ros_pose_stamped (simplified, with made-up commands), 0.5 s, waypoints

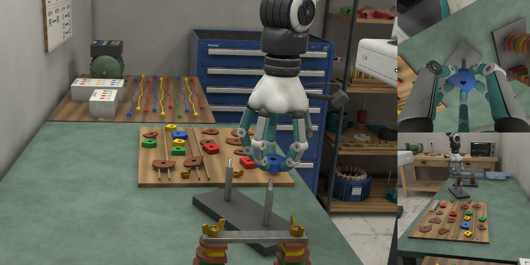R 461 296 156, 0 0 -100, 98 21 0, 44, tips 0 -31 146, 28 -9 146, 18 25 146, -17 23 146, -27 -8 146. Base. Camera 671 1071 451, -9 -95 -31, -100 9 4
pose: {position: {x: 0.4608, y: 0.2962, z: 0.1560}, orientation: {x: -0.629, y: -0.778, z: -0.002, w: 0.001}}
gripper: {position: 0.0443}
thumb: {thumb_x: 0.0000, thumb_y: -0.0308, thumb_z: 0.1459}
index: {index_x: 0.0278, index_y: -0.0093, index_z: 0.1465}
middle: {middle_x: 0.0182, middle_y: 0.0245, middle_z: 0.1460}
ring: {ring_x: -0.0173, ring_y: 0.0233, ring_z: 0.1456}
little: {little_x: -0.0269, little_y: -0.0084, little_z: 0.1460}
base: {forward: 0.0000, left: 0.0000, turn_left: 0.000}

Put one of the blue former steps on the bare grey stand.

pose: {position: {x: 0.4598, y: 0.2957, z: 0.0911}, orientation: {x: -0.628, y: -0.778, z: -0.003, w: 0.001}}
gripper: {position: 0.0296}
thumb: {thumb_x: 0.0000, thumb_y: -0.0214, thumb_z: 0.1422}
index: {index_x: 0.0129, index_y: -0.0046, index_z: 0.1400}
middle: {middle_x: 0.0084, middle_y: 0.0134, middle_z: 0.1400}
ring: {ring_x: -0.0045, ring_y: 0.0191, ring_z: 0.1408}
little: {little_x: -0.0149, little_y: -0.0123, little_z: 0.1413}
base: {forward: 0.0001, left: 0.0001, turn_left: 0.001}
